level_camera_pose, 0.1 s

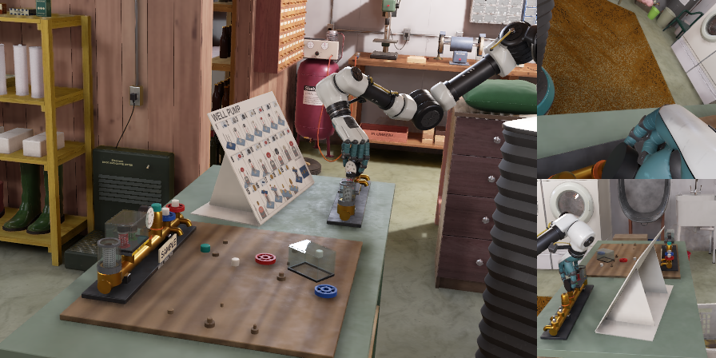R 260 490 1853, -1 100 4, 57 4 -82, 29, tips 15 17 125, 15 79 125, 6 43 74, -10 40 66, -22 39 59. Base. Camera 1482, 1 28 96, 100 -4 0
R565622713499600504557504418029t500500500i500500500m500500500r500500500l500500500 B500500500

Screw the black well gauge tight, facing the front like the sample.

R565623713499600504532504405012t502511498i502488498m500500499r500500499l500500499
